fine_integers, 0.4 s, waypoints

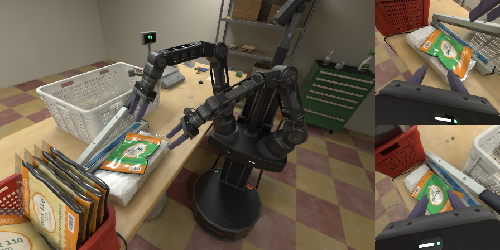R 470 -493 258, 44 -19 -88, -39 -92 1, 58. L 440 -319 163, 41 -55 -73, -78 -63 3, 62. Camera 958 -8 712, -73 -33 -59, -46 88 8
46979,-49303,25810,28878,-5898,7322,5768,43968,-31880,16323,23876,-11214,9222,6174

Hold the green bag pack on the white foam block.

41525,-54200,30619,28867,-6002,7280,0,44752,-40563,14540,23315,-12881,8576,6174
